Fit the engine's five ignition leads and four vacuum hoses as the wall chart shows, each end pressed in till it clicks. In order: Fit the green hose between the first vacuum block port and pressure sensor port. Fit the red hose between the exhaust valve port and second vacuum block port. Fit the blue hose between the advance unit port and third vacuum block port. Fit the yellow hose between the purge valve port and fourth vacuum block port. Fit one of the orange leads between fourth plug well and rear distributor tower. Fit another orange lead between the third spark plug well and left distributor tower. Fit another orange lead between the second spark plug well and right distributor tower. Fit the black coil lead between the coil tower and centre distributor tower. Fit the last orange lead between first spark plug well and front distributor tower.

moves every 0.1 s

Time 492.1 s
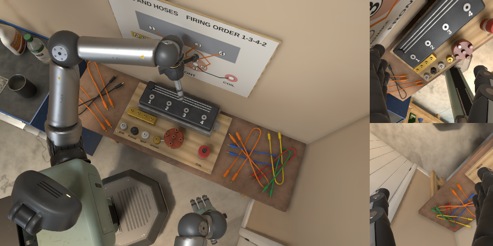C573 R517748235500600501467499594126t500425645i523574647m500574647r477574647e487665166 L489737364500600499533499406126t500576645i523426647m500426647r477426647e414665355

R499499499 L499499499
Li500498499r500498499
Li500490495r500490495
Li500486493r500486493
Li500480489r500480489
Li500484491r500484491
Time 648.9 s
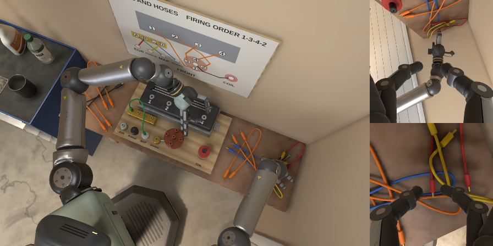C573 R598806288523596517566497425026t500478645i523603629m500521647r477603629e534719218 L517747332564564458572471563026t500523645i523400631m500479647r477399631e398721357

R493507488500501500500t500503499m500494498r500499501
R488515478500502500500t500501500m500498500
R487520475500502501500
R488521480500502501500
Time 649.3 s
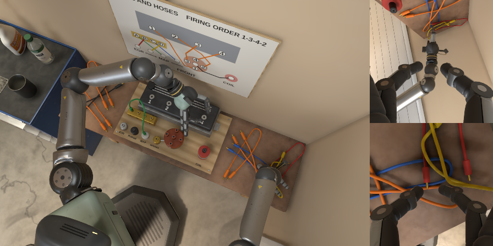C573 R594813280523596516564498423022t500479645i523603629m500519647r477602629e539717210 L517747331564564458572471563026t500523645i523400631m500479647r477399631e398721357

R492521488m500501500
R496519495
R498516498
R500513498
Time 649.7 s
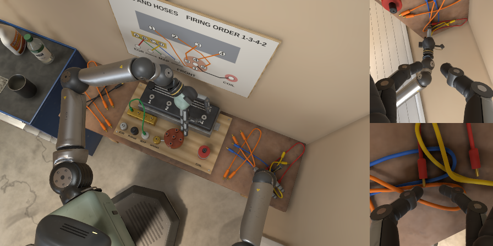C573 R592821279522596515564497423023t500479645i523603629m500519647r477602629e541721208 L517747332564564457572471563026t500523645i523400631m500479647r477399631e398721357

R503508494
R507503490
R511503487
R514503485t500503500
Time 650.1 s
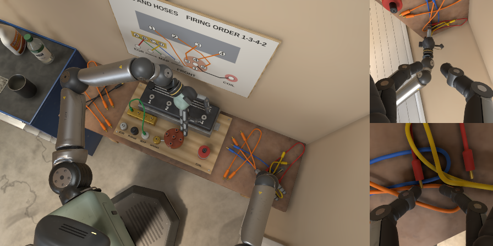C573 R595822276522596516564498423026t500475645i523603629m500519647r477602629e542722206 L516747332564564458572471563026t500523645i523400631m500479647r477399631e398721357

R513503485e503510495
R512503486t500505498m500494498e503510496
R508497489t500511496i500496503m500486495r500496504e500504500
R504490494t500516494i500494505m500480492r500494505e499497502
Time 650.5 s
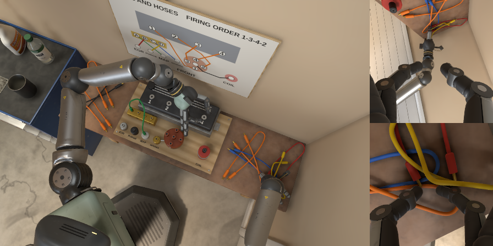C573 R599821272522596516564498423014t500480644i523600631m500511644r477601631e543724203 L517747332564564458572471563026t500523645i523400631m500479647r477399631e398721357

R501479506t500501501i500501499m500505502r500501499
R501472514t500496502
R501473519
R501483514m500507502
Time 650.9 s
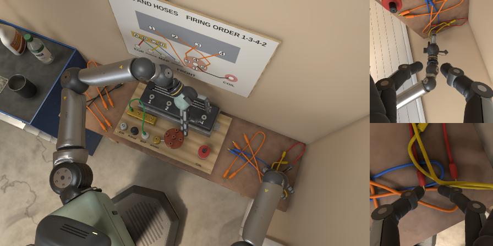C573 R600811278523596516564498423021t500480645i523602629m500518647r477602630e540720208 L517747332564564458572471563026t500523645i523400631m500479647r477399631e398721357

R500493506m500504500
hold
R500500497
hold
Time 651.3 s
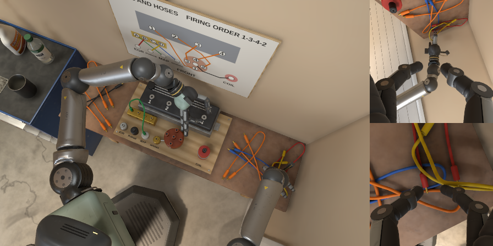C573 R600811279522596515563498423025t500479645i523602629m500521646r477602629e539720211 L517747331564564458572471563026t500523645i523400631m500479647r477399631e398721357

Rm500499500
hold
hold
Rm500499500
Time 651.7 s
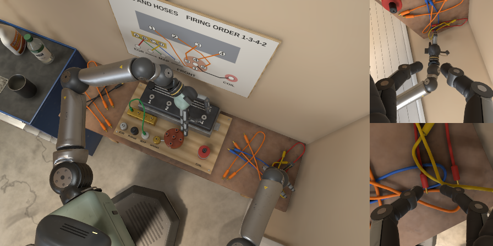C573 R600811279523596515564498423024t500479645i523602629m500520646r477602629e539720211 L517747332564564458572471563026t500523645i523400631m500479647r477399631e398721357

hold
hold
R495499503500499500500t500502499m500497499
R488500510500496500500t500506498i500497503m500492497r500497503
R485505513500494500500t500501500i500501500m500499500r500501500
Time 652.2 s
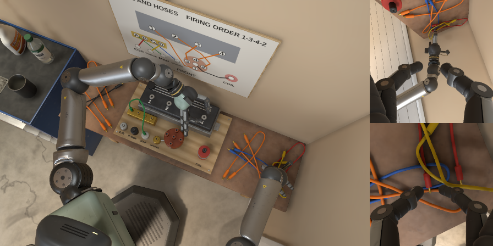C573 R598811282522596516565498424020t500480644i523602629m500517646r477602629e539720212 L517747332564564458572471563026t500523645i523400631m500479647r477399631e398721357

R488511510500494500500t500499501m500502501
R493516504501495500500i500501499m500504502r500501499
R498517500501496500500
R502513496500497499500
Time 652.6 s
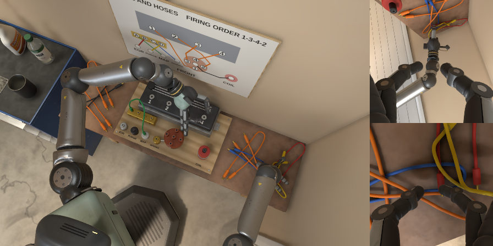C573 R595817285521596518571498430021t500480645i523602630m500519647r477601630e538723213 L517747332564564458572471563026t500523645i523400631m500479647r477399631e398721357

R505508492
R506504492r500502498
R505505492
R503507494
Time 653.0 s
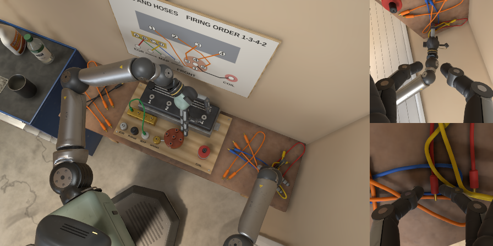C573 R598821283521596518572497431022t500480645i523601630m500519647r477601631e539726212 L517747332564564458572471563026t500523645i523400631m500479647r477399631e398721357

R502509496
R500507497
hold
R499502498
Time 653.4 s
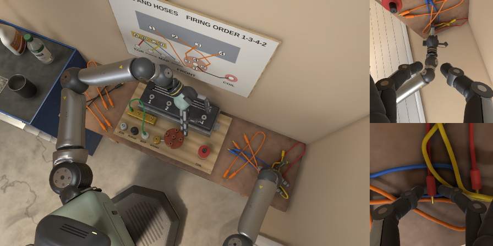C573 R598823282522596518572497431020t500480645i523601630m500518646r477601631e539727212 L516747332564564458572471563026t500523645i523400631m500479647r477399631e398721357

hold
Rm500502501
hold
Rm500503501
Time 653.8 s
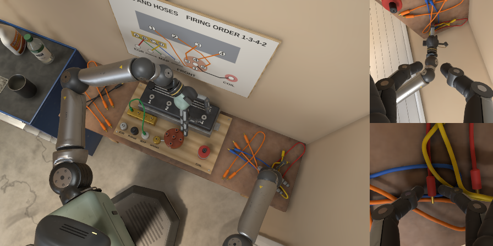C573 R598823282522596518572497431021t500480645i523601630m500518646r477601631e539727213 L517747332564564458572471563026t500523645i523400631m500479647r477399631e398721357

Rt500499500
hold
hold
Rm500503501
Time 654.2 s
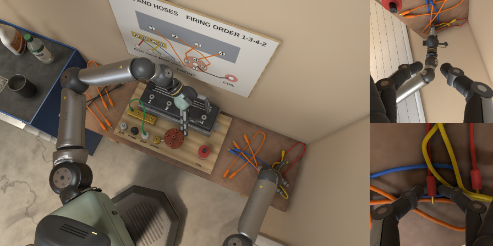C573 R598823282522596518572497431021t500480645i523601630m500518646r477601631e539727213 L517747332564564458572471563026t500523645i523400631m500479647r477399631e398721357

hold
hold
Rm500504501
hold
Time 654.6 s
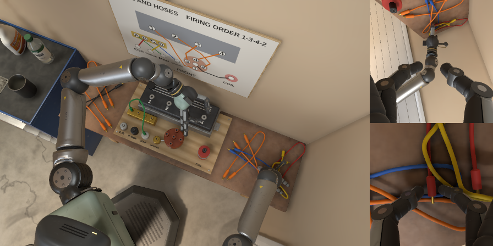C573 R598823282522596518572497431021t500480645i523601630m500518646r477601631e539727213 L517747332564564458572471563026t500523645i523400631m500479647r477399631e398721357

Rt500498500
hold
hold
Rt500498501
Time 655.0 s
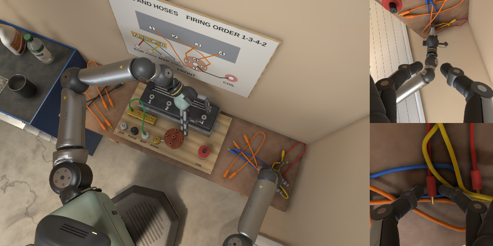C573 R598823282522596518572497431021t500479644i523601630m500519646r477601631e539727213 L517747332564564458572471563026t500523645i523400631m500479647r477399631e398721357

hold
hold
Rm500504502
hold
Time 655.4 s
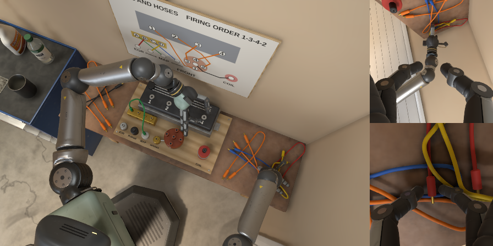C573 R598823282522596518572497431021t500479645i523601630m500519646r477601631e539727213 L517747332564564458572471563026t500523645i523400631m500479647r477399631e398721357

hold
Rt500498501
Rm500504501
hold
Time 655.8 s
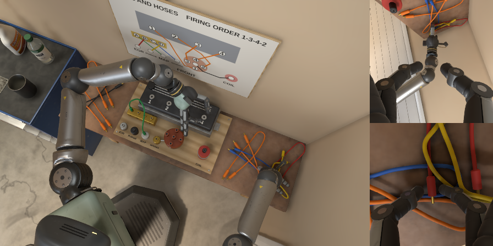C573 R598823282522596518572497431022t500480645i523601630m500519647r477601631e539727213 L517747332564564458572471563026t500523645i523400631m500479647r477399631e398721357

hold
hold
hold
hold
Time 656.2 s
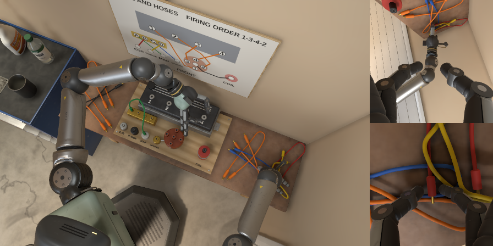C573 R598823282522596518572497431022t500480645i523601630m500519647r477601631e539727213 L517747332564564458572471563026t500523645i523400631m500479647r477399631e398721357

hold
Rm500504500
hold
hold
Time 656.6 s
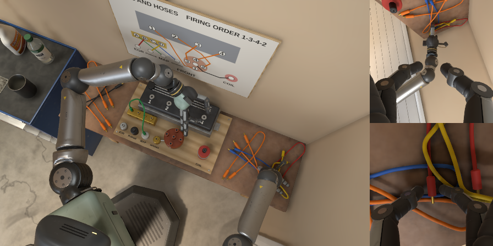C573 R598823282522596518572497431022t500480645i523601630m500519646r477601631e539727213 L517747332564564458572471563026t500523645i523400631m500479647r477399631e398721357

hold
hold
Rt500497501
hold
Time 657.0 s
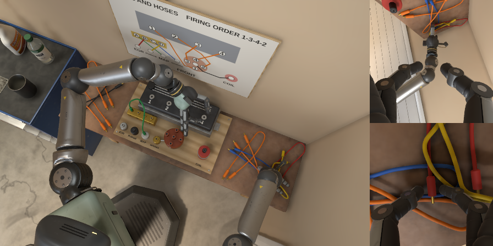C573 R598823282522596518572497431022t500480645i523601630m500519646r477601631e539727213 L517747332564564458572471563026t500523645i523400631m500479647r477399631e398721357

R499502497t500502501m500499501r500502498
Rt500505500m500497500
R500502496m500496501
Rt500506499m500495500r500502498
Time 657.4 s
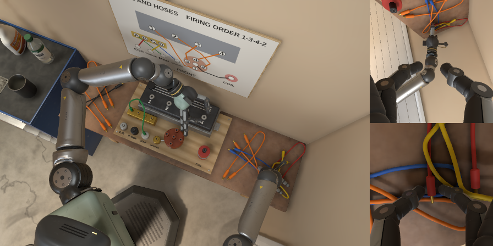C573 R598823282522596518572497431018t500482645i523601630m500518646r477601631e539727212 L517747332564564458572471563026t500523645i523400631m500479647r477399631e398721357

R499502497500500501500t500506500m500496500
R499502498m500495500
Rt500505500m500495500
Rt500499500m500498500
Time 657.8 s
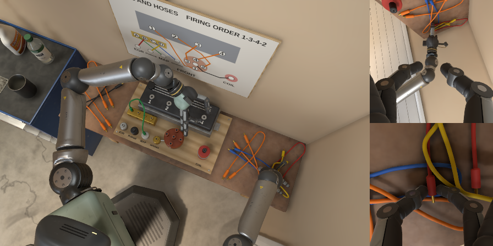C573 R598823282521596518572498431010t500486645i523601630m500514647r477600631e539727212 L517747332564564458572471563026t500523645i523400631m500479647r477399631e398721357

Rt500506498i500501499m500491497r500501499
Rt500512495i500498502m500483492r500499501
Rt500517493i500494505m500476488r500495504
Ri500492506m500478489r500493505
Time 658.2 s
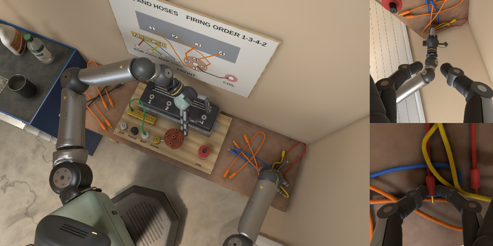C573 R598823282521596518572498431007t500487645i523599632m500512646r477599633e539727212 L517747332564564458572471563026t500523645i523400631m500479647r477399631e398721357

Ri500492506r500492506
Ri500494505r500493505
Ri500493504r500493504
Rr500493504
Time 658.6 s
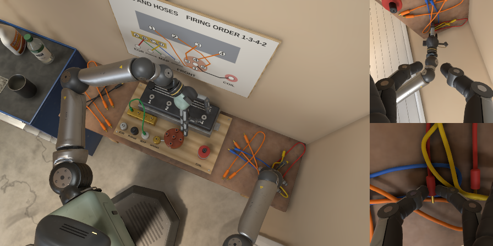C573 R598823282521596518572498431007t500488645i523591639m500512646r477591638e539727212 L517747332564564458572471563026t500523645i523400631m500479647r477399631e398721357

Ri500498501r500493504
Ri500503498r500493504
hold
hold
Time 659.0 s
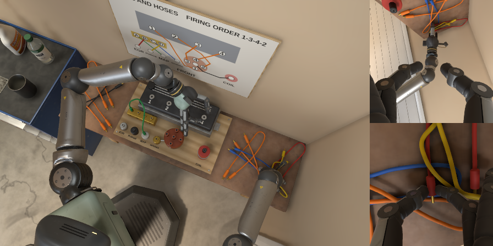C573 R598823282521596518572497431007t500488645i523585643m500512646r477588640e539727213 L517747332564564458572471563026t500523645i523400631m500479647r477399631e398721357

Rr500493504
hold
hold
hold
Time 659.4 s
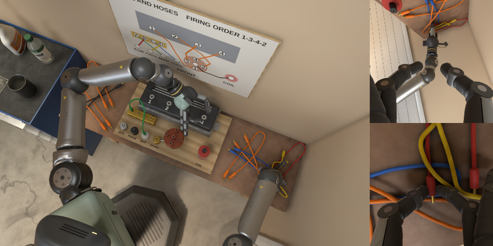C573 R598823282521596518572497431007t500488645i523586642m500512646r477587641e539727213 L517747332564564458572471563026t500523645i523400631m500479647r477399631e398721357

hold
hold
hold
hold
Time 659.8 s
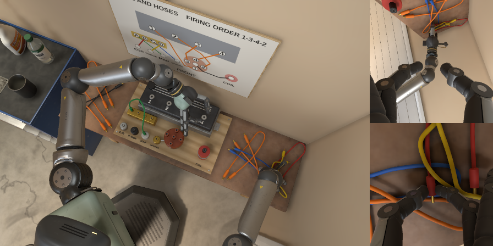C573 R598823282521596518572497431007t500488645i523586642m500512646r477587641e539727213 L517747332564564458572471563026t500523645i523400631m500479647r477399631e398721357

hold
hold
R499500498t500518492m500474487
R499498498t500523488m500466480
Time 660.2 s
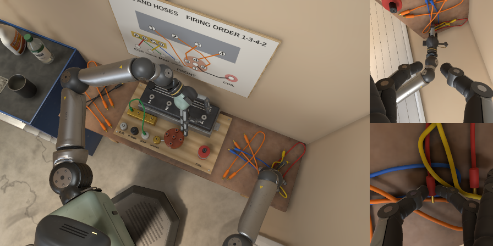C573 R598823281521596518572497431006t500488645i523586642m500512646r477586641e539727213 L517747332564564458572471563026t500523645i523400631m500479647r477399631e398721357

R499495498t500524487m500465478r500494503
R499491499 L500499496498499501500
R499489499t500522488m500468481r500495502 L502503487487497506500
R499487498t500516493i500501499m500476488r500495502 L505508477474494512500
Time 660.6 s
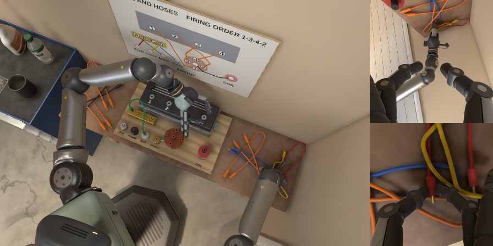C573 R598820282521596518572497431006t500488644i523586642m500512646r477581644e539725212 L517747329562563454571479567026t500523645i523400631m500479647r477399631e399722357

R499480498t500511495m500483492r500495502 L506510475467492517500
R498469498i500502499r500497501 L506509476466492520500
R490459499502500501500 L505508477466493522500
R480455499504499504500i500505497 L504508479468495523500
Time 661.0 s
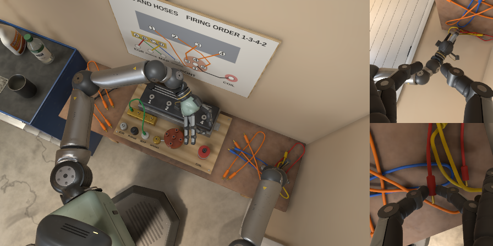C573 R597808282520596519572498431007t500488645i523585643m500513646r477576645e540717208 L520751319552551432561534572026t500523645i523400631m500479647r477399631e406728357

R471453498508496508500 L505508478468497526500
R465456498512495513500t500512494m500480491r500501500 L506508478470498527500
R462460498515494516500t500515493m500477489 L508509477472499529500
R461463499516493517500t500517491m500474486r500501500 L509508476474501530500
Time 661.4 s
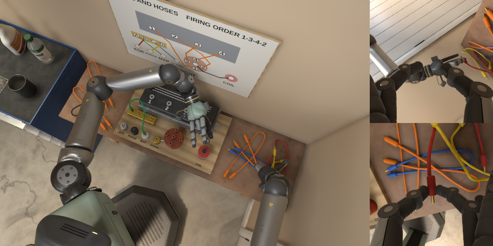C573 R582789282503594535575521437007t500488645i523588641m500513646r477577645e544707191 L522755310537534414534582547026t500523645i523400631m500479647r477399631e417736355

R460465500517493517500t500519490m500470483 L512509473476503530500
R459467500517493518500t500522489m500467481 L517508472480503526500
R459468499517493518500t500523487m500465478 L522506475488502515500
R458468500517493517500 L522504480496501505500
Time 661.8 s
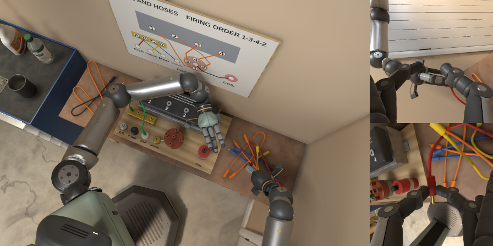C573 R565775283477580556571553454006t500489644i523588640m500512646r477577645e548709173 L529758300524518405502598519026t500523645i523400631m500479647r477399631e434742350

R458468501516493516500 L514501488
R460470501513494514500
R466475501510496511500
R473480501507497508500
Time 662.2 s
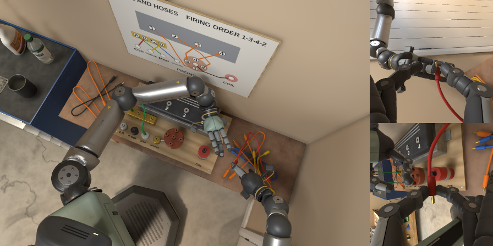C573 R548762284458562567562573471006t500489644i523588640m500512646r477577645e549716163 L533758297524518405501598519026t500523645i523400631m500479647r477399631e438742348

R484488500504498505500t500521489m500467481
Rt500515493i500499500m500475488r500498501
R499500500501500500500t500510496m500482492
Rr500499500
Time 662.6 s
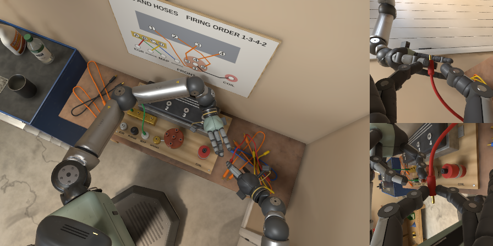C573 R544759284455558568559576475006t500489644i523587641m500513646r477576646e549717161 L533758297524518405502598519026t500523645i523400631m500479647r477399631e438742348

R499499499i500497502
Ri500495503m500482492r500501499
hold
Ri500499501 L498500499
